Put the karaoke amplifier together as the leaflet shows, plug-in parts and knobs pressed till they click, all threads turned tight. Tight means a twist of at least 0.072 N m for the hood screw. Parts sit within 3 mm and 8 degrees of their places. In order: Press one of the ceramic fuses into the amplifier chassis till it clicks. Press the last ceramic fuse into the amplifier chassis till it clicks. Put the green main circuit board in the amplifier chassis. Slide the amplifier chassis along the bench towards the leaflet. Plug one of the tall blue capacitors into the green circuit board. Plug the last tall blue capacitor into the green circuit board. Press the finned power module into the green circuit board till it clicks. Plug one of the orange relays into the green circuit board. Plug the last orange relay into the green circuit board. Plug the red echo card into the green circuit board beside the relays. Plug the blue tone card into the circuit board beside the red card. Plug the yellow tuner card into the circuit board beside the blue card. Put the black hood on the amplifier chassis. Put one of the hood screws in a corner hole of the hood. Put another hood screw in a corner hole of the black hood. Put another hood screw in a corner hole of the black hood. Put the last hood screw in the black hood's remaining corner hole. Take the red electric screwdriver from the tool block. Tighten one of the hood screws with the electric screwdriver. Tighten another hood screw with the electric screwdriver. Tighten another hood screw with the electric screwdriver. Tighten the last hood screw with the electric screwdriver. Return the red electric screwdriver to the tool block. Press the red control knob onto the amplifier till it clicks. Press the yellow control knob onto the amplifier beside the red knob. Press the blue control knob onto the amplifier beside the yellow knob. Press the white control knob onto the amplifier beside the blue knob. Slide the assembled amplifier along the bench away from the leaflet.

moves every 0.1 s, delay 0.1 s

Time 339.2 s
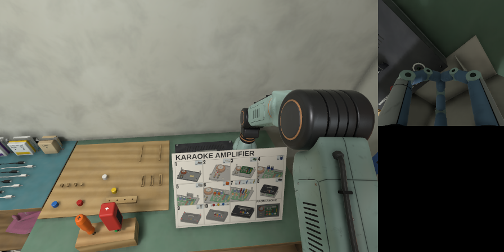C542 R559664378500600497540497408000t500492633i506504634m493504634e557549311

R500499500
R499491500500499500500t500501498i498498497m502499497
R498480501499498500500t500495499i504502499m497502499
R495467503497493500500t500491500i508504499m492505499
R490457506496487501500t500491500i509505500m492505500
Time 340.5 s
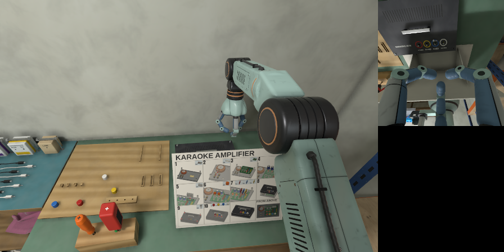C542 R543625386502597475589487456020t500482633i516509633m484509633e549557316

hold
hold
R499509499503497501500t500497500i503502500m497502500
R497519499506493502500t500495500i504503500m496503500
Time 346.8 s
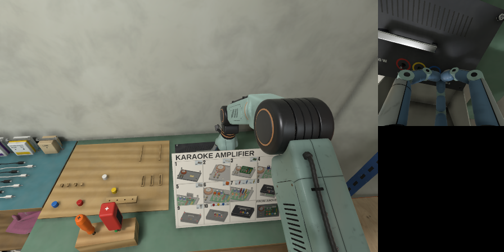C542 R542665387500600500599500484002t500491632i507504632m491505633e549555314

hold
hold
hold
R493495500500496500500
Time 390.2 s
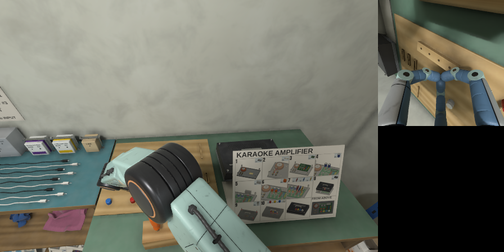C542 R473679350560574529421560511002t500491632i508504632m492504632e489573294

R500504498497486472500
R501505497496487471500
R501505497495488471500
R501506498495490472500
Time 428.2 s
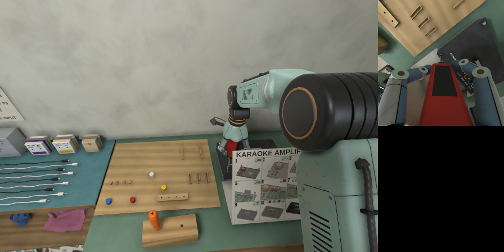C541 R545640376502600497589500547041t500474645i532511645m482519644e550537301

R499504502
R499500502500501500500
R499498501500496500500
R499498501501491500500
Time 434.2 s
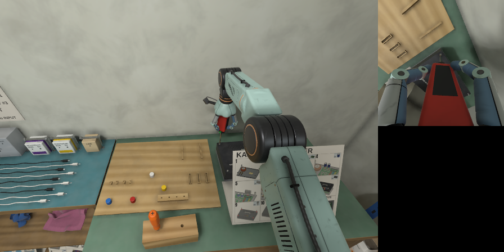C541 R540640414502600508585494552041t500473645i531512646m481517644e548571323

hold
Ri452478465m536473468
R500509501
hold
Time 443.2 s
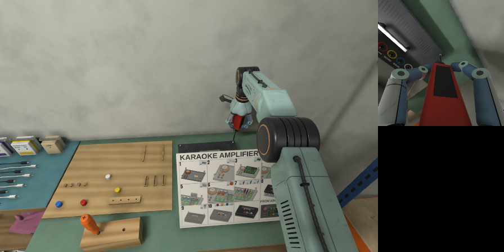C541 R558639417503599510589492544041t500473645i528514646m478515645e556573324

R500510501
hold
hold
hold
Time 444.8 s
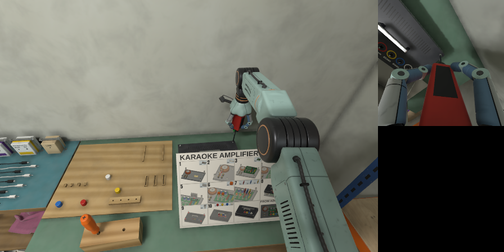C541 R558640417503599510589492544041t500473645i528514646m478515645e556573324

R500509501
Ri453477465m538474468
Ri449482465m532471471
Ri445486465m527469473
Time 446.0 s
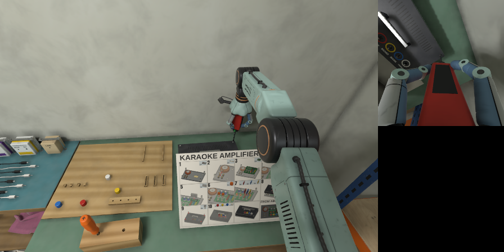C542 R558640416503600509578492562041t500473645i530513646m480515645e556573323

R501496498500493499500t501534480i450481464m535470469
R501494498500495499500t501534480i452479464m537472468
R501492497500496499500
R501487496t501534480i454478465m540474467
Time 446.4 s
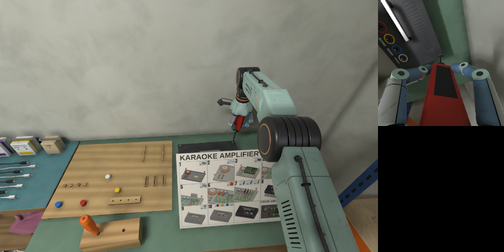C542 R558640416503599510570491571040t500473645i526516646m475512645e556571322

R501482493500503500500
R501479488500510501500i458474465m543478466
R501480482499516502500
R501489478498517502500
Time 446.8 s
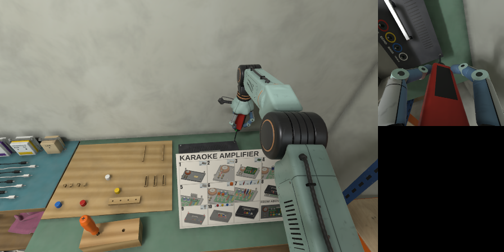C542 R559634413503599510576491565040t500473645i524516646m474511646e556563319

R502494479498516501500
R502493479498514501500
R502493477498513501500
R502495476498510501500
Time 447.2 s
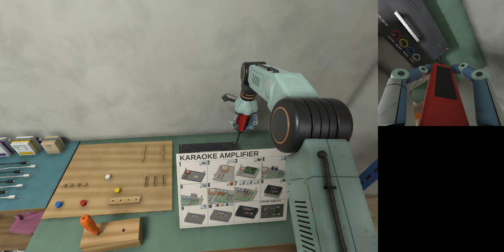C542 R559631403503600507589494546040t500473645i525516646m474512646e557552313

R502497476497507500500
R503499473497504500500
R503500469497503500500
R503499469497502500500
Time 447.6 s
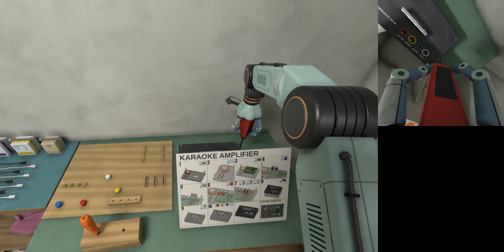C542 R561630392503600503593496537040t500473645i525516646m474512646e557542305

R503500471497501500500
R503502475497501500500
R502502480497501500500
R501501489
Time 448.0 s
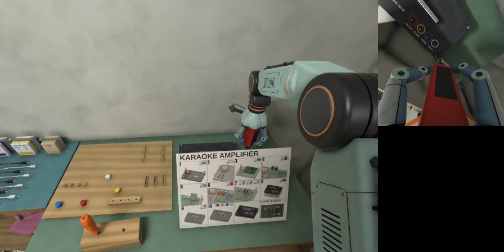C542 R562632379503600499594497535040t500473645i525516646m474512646e557536299

hold
hold
hold
R500506500498500500500
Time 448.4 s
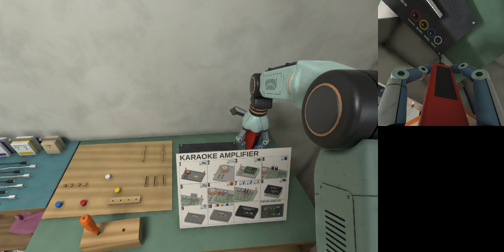C542 R562632378503600498594498535040t500473645i525516646m474512646e557535299

R500512500496500499500
R500513501
R500511500
R501508499
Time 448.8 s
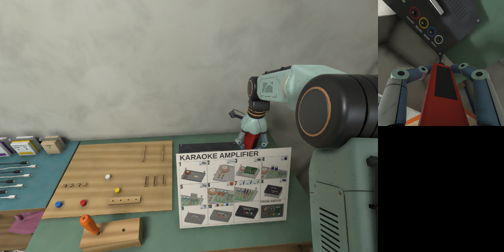C542 R562637378504600494594498535040t500473645i525516646m474512646e557539302

R501506499
R500507500
R500507500
R500508499
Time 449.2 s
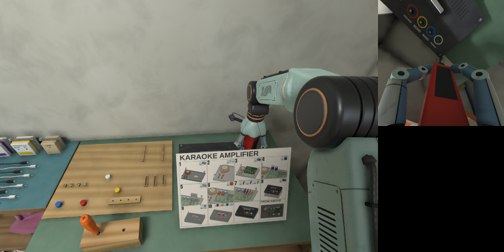C541 R562639378504600495594498535040t500473645i525516646m474512646e557539303

R500510499
R500510500
R500510500
hold
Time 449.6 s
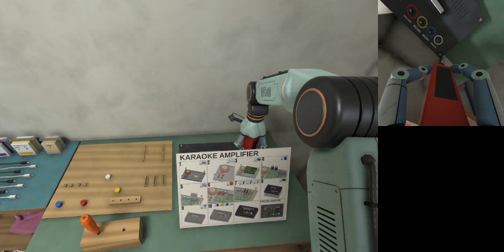C541 R562639379504600495594498535040t500473645i525516646m474512645e557540304

hold
hold
hold
hold
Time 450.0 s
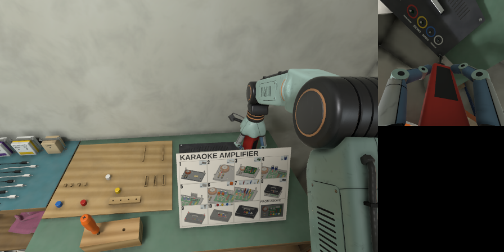C541 R562639379504600495594498535040t500473645i525516646m474512645e557540304

R500510500
hold
hold
R500509499
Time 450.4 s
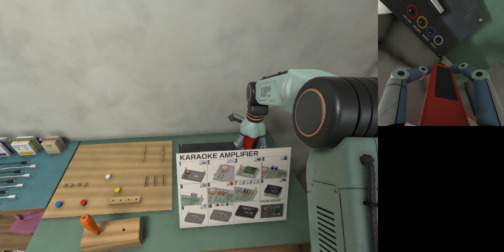C541 R562640379504600495594498535040t500473645i525516646m474512645e557540304

hold
hold
R500509500
hold
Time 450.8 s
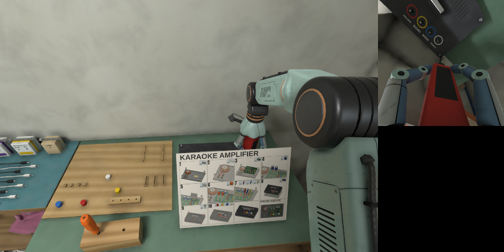C541 R562640379504600495594498535040t500473645i525516646m474512645e557540304

hold
R500509499
hold
R500509500
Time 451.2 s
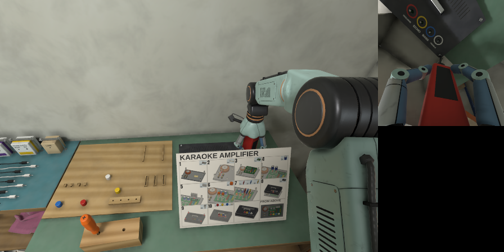C541 R562640379504600495594498535040t500473645i525516646m474512645e557540304

hold
R500509499
hold
hold
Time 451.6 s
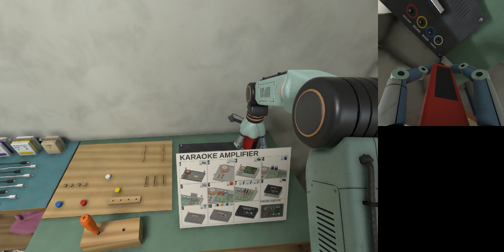C541 R562640379504600495594498535040t500473645i525516646m474512645e557540304

R501509500
hold
R500509500
hold
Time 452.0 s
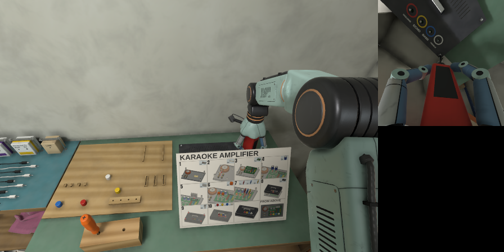C541 R563640378504600494593499537041t500474645i531512646m480517645e557540304

hold
R499504501
R499499501501501500500
R499498501501495500500
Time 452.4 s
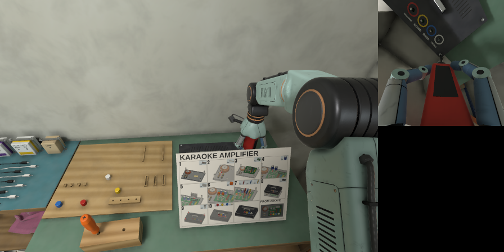C541 R563640378504600494593499537041t500474645i531512646m480517645e557540304

R499498501501489500500
R498497501501487501500
R499497500501486501500i453476465m539475468
R500498500500489501500
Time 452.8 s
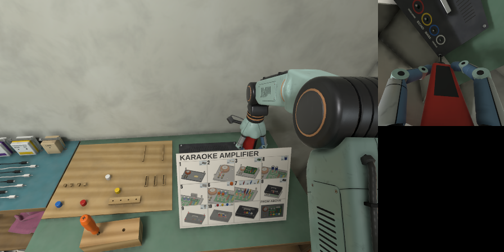C542 R562640378504600495584499554041t500474645i529513646m479515645e557539303

R500499500500492500500
R500497500500494500500
R499494499500495500500i454475465m539476467
R500490501500497500500
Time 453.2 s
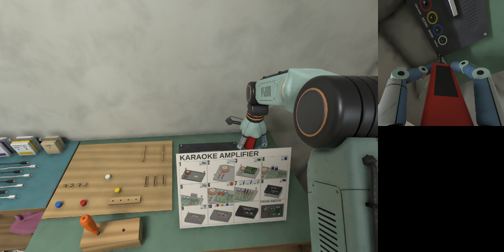C542 R562639378504600495578499562041t500474645i529513646m479515645e557539302

R499487503
R497486508501500501500
R495486513
R493487514501500501500i454475465m539477468
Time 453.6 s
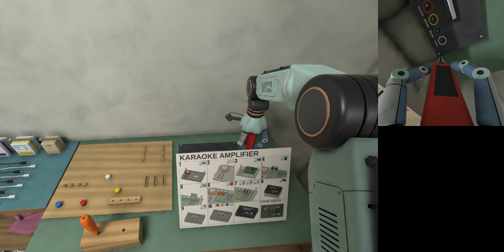C542 R561633381504600496577500564041t500474645i530513646m479516645e557539303

R492489513
R490491511501500501500
R488492509
R484493507501500501500
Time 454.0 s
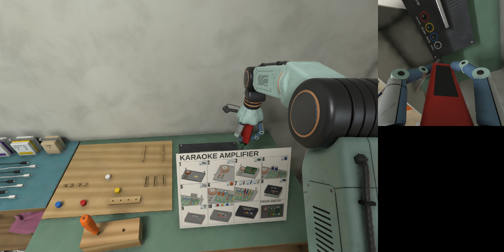C542 R557629386502600497577500564041t500474645i530513646m479516645e555541305

R481494507501500501500
R478495508501500501500
R476496508501500501500
R478497507502500501500
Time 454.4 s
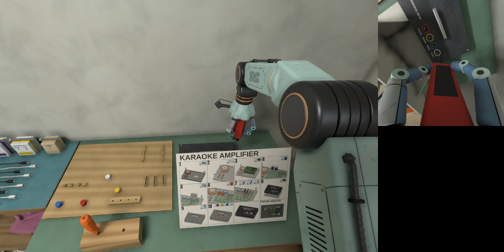C542 R548627389501600499577500564041t500474645i530513646m479516645e552543306

R481498505
R490499502
R497499501500500501500i454474465m540478467
R500499500
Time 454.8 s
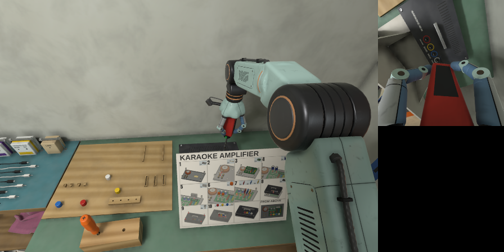C542 R542626391500600500577500564041t500474645i530513646m479516645e550544307

hold
hold
B500503500
R500499500 B500507500
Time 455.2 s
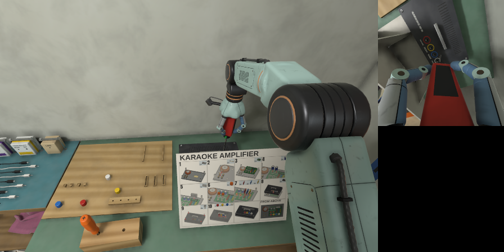C542 R542626391500600500577500564041t500474645i530512646m480517645e549544307

B499512500
B499517500
B499522501
B498526501
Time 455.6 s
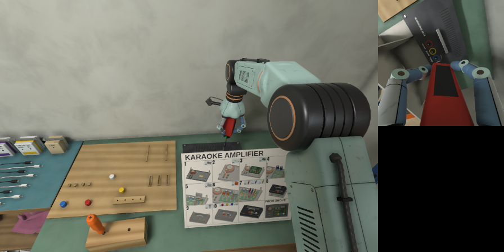C542 R542626391500600500577500564041t500474645i530512646m480517645e549544307

B498529500
B498532500
B498534501
B498536501
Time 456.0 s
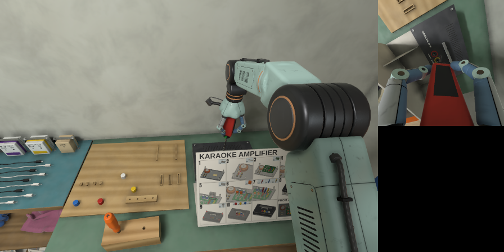C542 R542626391500600500577500564041t500474645i530512646m480517645e549544307

B498537501
B497536500
B497536500
B498535501
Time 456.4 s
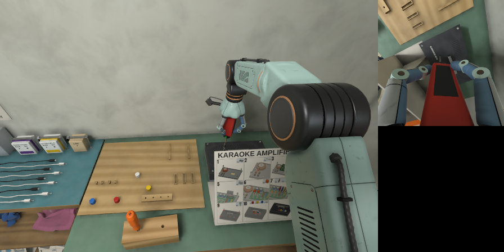C542 R542626391500600500577500564041t500474645i530512646m480517645e550544307

B498533501
B498530500
B499526500
B499522501
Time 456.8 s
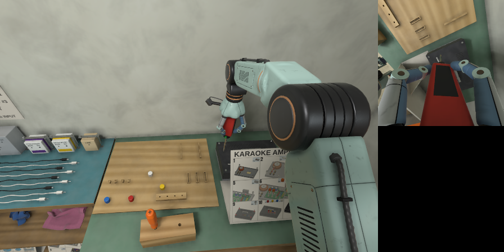C541 R542626391500600500577500564041t500474645i530512646m480517645e550544307

Ri454473465m540478468 B499519501
B499514500
B499509500
hold
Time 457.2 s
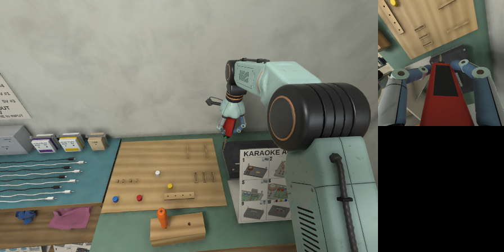C542 R542626391500600500577500564041t500474645i531511646m481517645e550544307

hold
hold
hold
hold
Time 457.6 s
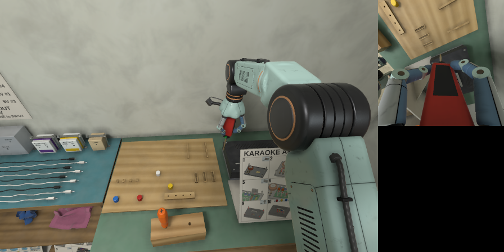C542 R542626391500600500577500564041t500474645i531511646m481517645e550544307

hold
hold
R490499495500499500500
R480499490500498500500
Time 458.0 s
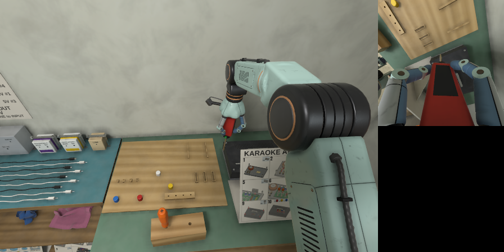C542 R540626391500600500577500564041t500474645i531511646m481517645e549543306

R476499487500497500500i453475464m538477468
R476499486500497500500
R478500485500497500500
R480500485500496500500
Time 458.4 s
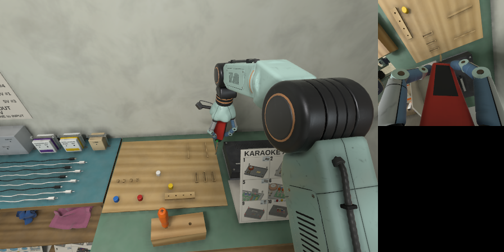C542 R530627385500600500574500567041t500474645i531511646m481517645e545540302

R482499484500496500500
R483499483500497500500
R483500480500496500500
R482501477500495500500
